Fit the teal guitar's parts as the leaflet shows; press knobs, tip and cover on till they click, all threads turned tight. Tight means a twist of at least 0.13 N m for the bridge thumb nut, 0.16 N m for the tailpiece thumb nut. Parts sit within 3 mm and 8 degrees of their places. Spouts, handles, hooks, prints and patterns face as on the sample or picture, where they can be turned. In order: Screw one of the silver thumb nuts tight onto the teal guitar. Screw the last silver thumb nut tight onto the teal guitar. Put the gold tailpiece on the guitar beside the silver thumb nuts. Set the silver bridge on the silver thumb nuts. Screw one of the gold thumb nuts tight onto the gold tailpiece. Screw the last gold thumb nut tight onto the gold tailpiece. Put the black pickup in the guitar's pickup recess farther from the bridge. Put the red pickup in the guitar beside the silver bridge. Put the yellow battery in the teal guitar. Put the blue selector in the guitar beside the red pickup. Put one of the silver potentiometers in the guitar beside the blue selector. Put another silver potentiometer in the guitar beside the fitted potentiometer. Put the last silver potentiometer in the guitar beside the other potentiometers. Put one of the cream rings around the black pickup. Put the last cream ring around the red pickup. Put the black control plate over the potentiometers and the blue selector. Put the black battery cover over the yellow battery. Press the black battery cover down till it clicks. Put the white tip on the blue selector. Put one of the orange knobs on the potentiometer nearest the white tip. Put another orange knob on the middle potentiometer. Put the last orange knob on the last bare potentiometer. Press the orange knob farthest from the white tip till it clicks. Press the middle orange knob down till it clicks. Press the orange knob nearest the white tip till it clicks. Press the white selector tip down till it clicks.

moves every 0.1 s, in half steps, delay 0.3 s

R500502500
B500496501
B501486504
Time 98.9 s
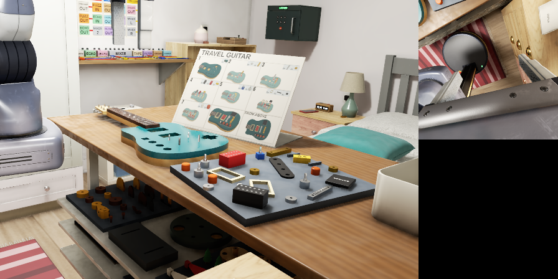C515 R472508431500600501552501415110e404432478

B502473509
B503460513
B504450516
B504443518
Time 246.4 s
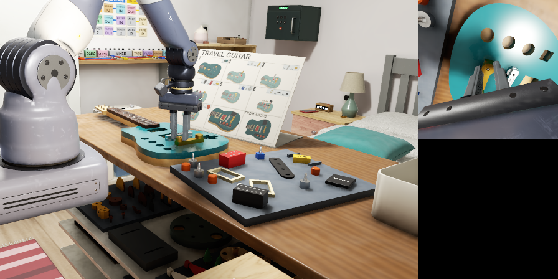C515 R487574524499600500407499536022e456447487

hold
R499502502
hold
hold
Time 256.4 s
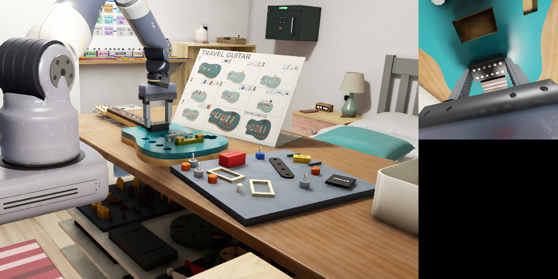C515 R467575564500600500420500440063e446459508

hold
hold
R499502502500500500510
R499502502500500500508
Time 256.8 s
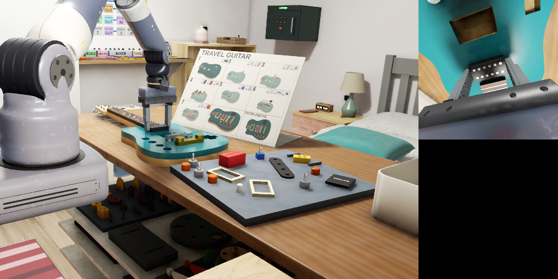C515 R467577564500600500420500440063e446460509

hold
hold
R497496501
R497484501
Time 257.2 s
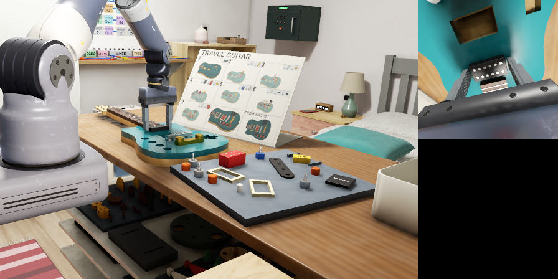C515 R467577564500600500420500440071e446460509

R506470492500494500500
R521456477500482500500
R538458457500466500500
R554472438500452500500
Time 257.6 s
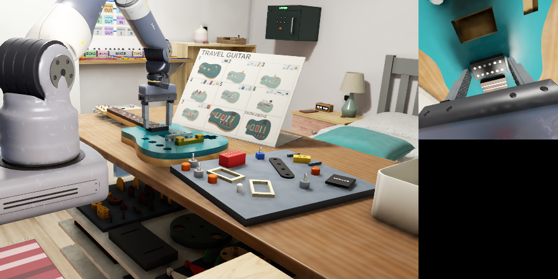C515 R467574564500600500421500439071e446459508

R564486427500444500500
R568496425498440499500
R569500423498440499500
R568502425498442499500
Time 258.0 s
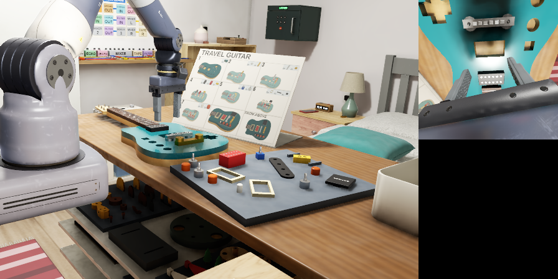C515 R477566553500600501441500419071e448453499

R568500425498440499500
R568502425498438499500
R566502424500440500500
R567502422500440500500
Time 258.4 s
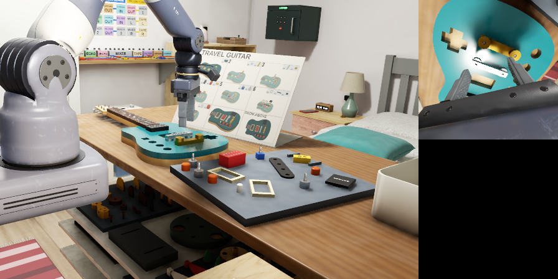C515 R492566536500600500482500402071e455449490

R568502425498440499500
R568506425498440499500
R562512431498446499500
R554520438498450499500
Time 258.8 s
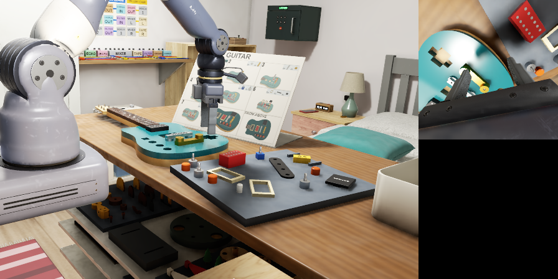C515 R508566519499600501528501404071e462448482

R539526455499462497500
R522528475501480498500
R506520492500494500500
R498510499
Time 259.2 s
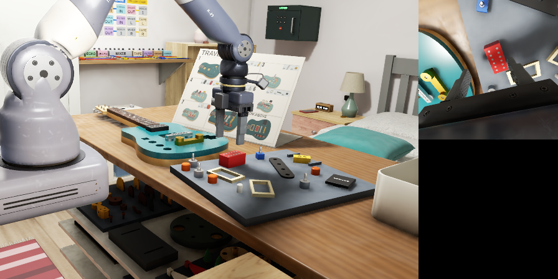C515 R521569504499600500563501422071e470449475

hold
hold
hold
hold
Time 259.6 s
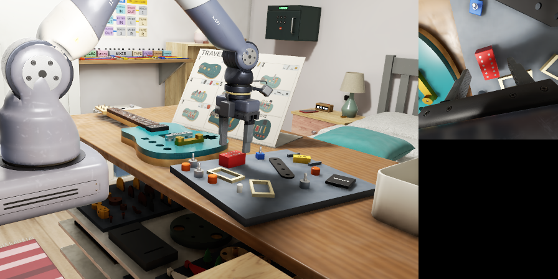C515 R523572502499600501567501426071e474451475

R497506501500500500476
R496514500
R495520497
R495522497
R496522500
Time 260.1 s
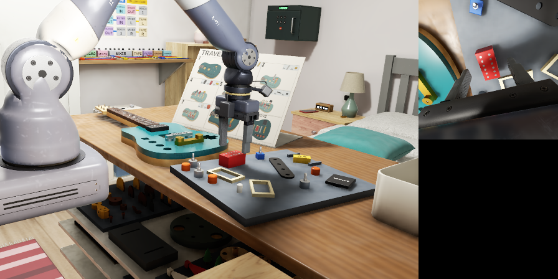C515 R523573502499600501567501426066e474452475

R497518501
R497510501
R499504502
hold
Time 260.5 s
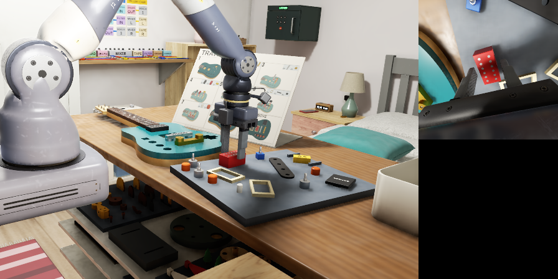C515 R523577502499600500567501426047e476453476

hold
R497500501498500499479
hold
hold
hold
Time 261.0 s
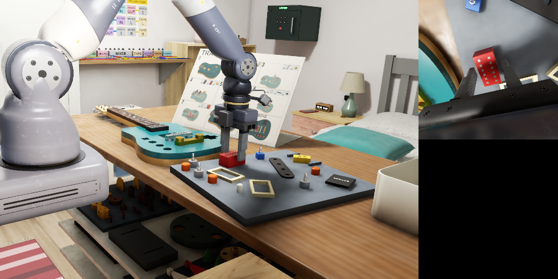C515 R523578502499600500567501426047e477454476

hold
hold
R497500501500500500492
R497490501
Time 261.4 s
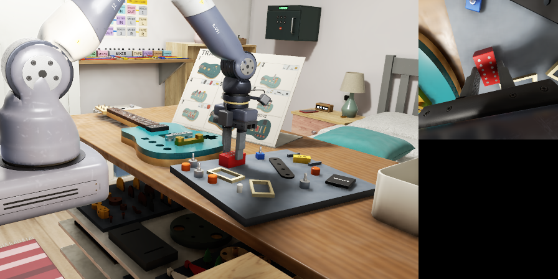C515 R523578502499600500567500426033e476454476

R497476501
R491456509
R481440520
R462444539500502500500
R443456559
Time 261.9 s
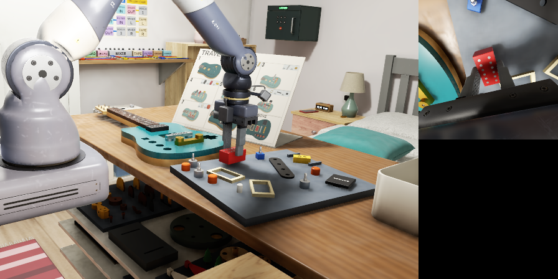C515 R522574502499600500567500426033e475453476

R435474570500502500500
R433488574500504500500
R430498574502504501500
R430502576502504501500
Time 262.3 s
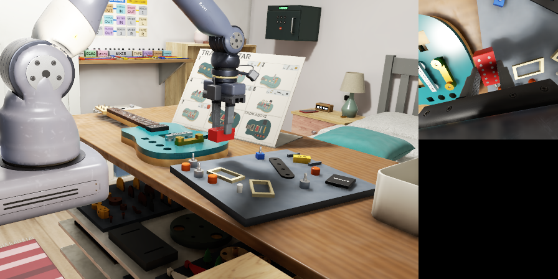C515 R513563512500600500566500425033e466447476

R430502574500504500500
R430502574500504500500
R430504574502504501500
R431506573502504501500
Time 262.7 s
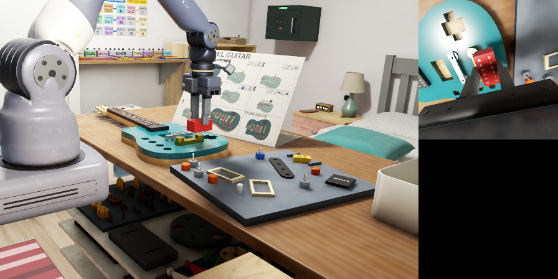C515 R498562528500600500564500423033e458446483

R439512567
R449520555500502500500
R466524536
R483522516
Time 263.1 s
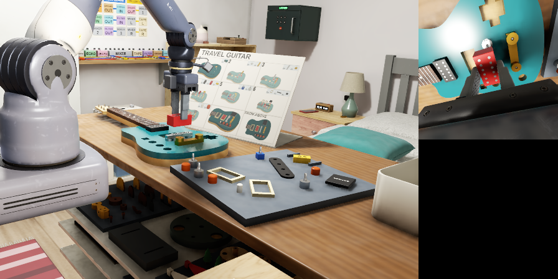C515 R484563543500600500562500421033e452448491

R495512504
hold
hold
hold
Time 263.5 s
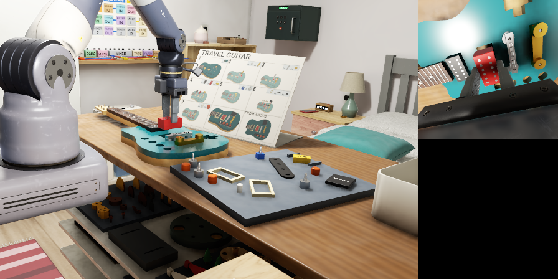C515 R477567550500600500561500421033e450451497

R497510501
R497520501500502500500
R499524502
R499522502
R497516501
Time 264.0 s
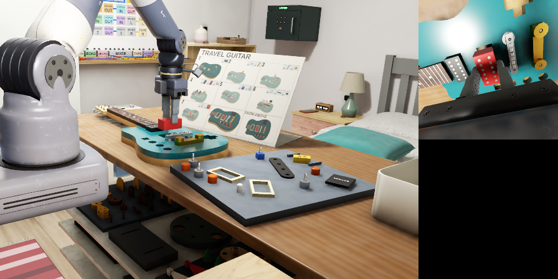C515 R478568550499600500561500421033e450452498

R497512501
R497510501
R497512501
R497514501
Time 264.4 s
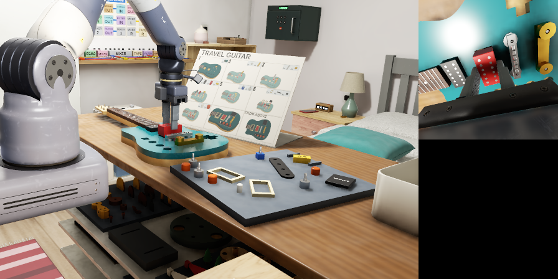C515 R478572550499600500560500420033e451454500

R497516501
R499514502
R499512502
hold
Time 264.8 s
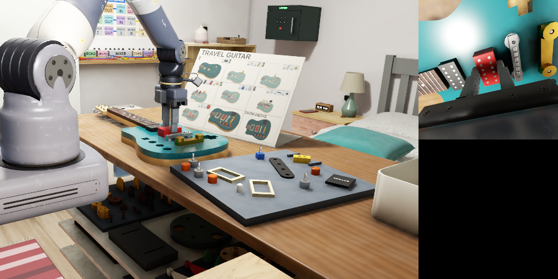C515 R478575550499600500560501420033e452455501

hold
hold
R497504501500500500510
R497504501500500500507
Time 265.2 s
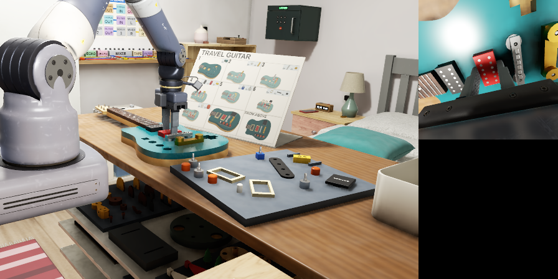C515 R478577550499600500560500420033e452456502

hold
hold
R497494501
R497482501
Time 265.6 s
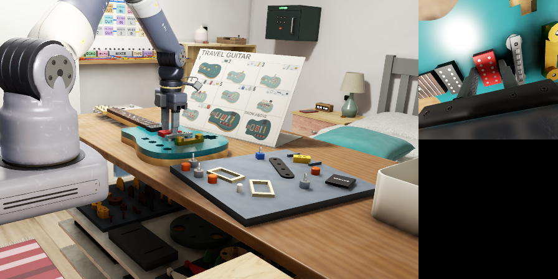C515 R478577550499600500560501420040e452456502

R512466495501504498500
R536452487503510495500
R562456476504516493500
R583474466505522491500
